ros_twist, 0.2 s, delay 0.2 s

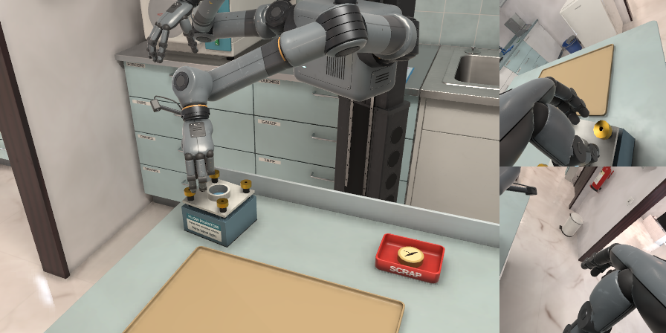R 477 -225 1187, 1 0 -100, 100 0 1, 96, tips 17 -13 122, 29 106 123, 6 107 125, -18 107 121. L 649 110 997, 0 0 -100, -46 -89 0, 40, tips 17 -18 123, 26 -75 124, 6 -75 124, -13 -40 66. Base. Camera 1141 962 1570, -53 -70 -49, -78 62 -3

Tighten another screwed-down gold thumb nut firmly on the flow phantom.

right_twist: {linear: {x: 0.000, y: 0.000, z: 0.000}, angular: {x: 0.00, y: 0.00, z: 0.00}}
right_gripper: {position: 0.096}
right_thumb: {thumb_x: 0.000, thumb_y: 0.000, thumb_z: 0.000}
right_index: {index_x: 0.000, index_y: 0.000, index_z: 0.000}
right_middle: {middle_x: 0.000, middle_y: 0.000, middle_z: 0.000}
right_ring: {ring_x: 0.000, ring_y: 0.000, ring_z: 0.000}
left_twist: {linear: {x: 0.023, y: -0.017, z: -0.004}, angular: {x: -0.02, y: -0.01, z: 0.65}}
left_gripper: {position: 0.040}
left_thumb: {thumb_x: 0.000, thumb_y: 0.000, thumb_z: 0.000}
left_index: {index_x: 0.000, index_y: 0.000, index_z: 0.000}
left_middle: {middle_x: 0.000, middle_y: 0.000, middle_z: 0.000}
left_ring: {ring_x: 0.000, ring_y: 0.000, ring_z: 0.000}
cmd_vel: {linear: {x: 0.000, y: 0.000}, angular: {z: 0.00}}
